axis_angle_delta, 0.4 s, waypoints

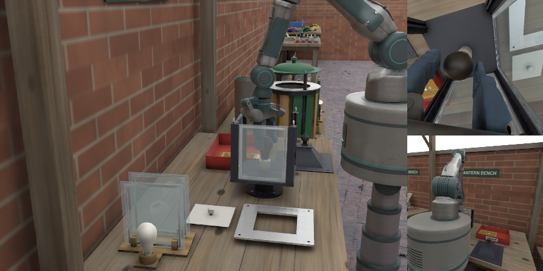R 439 201 183, 0 0 -100, 39 92 0, 66. Base. Camera 89 1696 684, 34 -90 -29, -94 -35 -1

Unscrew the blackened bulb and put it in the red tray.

position: 1.9 -2.2 0.0; rotation: 0.00 0.00 -1.00 55.8
base: 0.0 0.0 0.0
